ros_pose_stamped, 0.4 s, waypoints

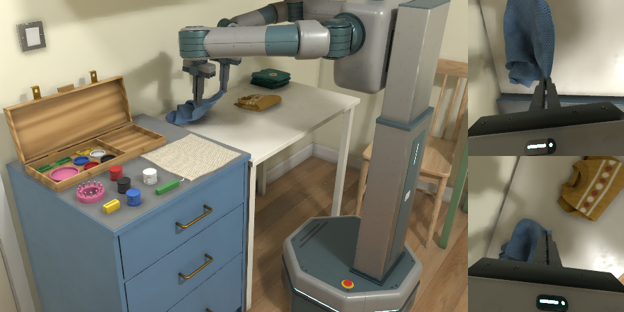R 653 88 878, 8 1 -100, -94 -34 -8, 3. L 631 276 874, 8 1 -100, -99 -12 -8, 6. Base. Camera -596 1575 1548, 55 -69 -46, -78 -63 1
right_pose: {position: {x: 0.6526, y: 0.0877, z: 0.8778}, orientation: {x: -0.818, y: 0.574, z: -0.030, w: 0.027}}
right_gripper: {position: 0.0034}
left_pose: {position: {x: 0.6307, y: 0.2761, z: 0.8743}, orientation: {x: -0.749, y: 0.662, z: -0.027, w: 0.029}}
left_gripper: {position: 0.0060}
base: {forward: 0.0000, left: 0.0000, turn_left: 0.000}

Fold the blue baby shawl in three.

right_pose: {position: {x: 0.6491, y: 0.0834, z: 0.9418}, orientation: {x: -0.760, y: 0.646, z: -0.059, w: 0.051}}
right_gripper: {position: 0.0014}
left_pose: {position: {x: 0.6398, y: 0.2784, z: 0.9382}, orientation: {x: -0.714, y: 0.696, z: -0.052, w: 0.056}}
left_gripper: {position: 0.0006}
base: {forward: 0.0001, left: 0.0000, turn_left: 0.000}
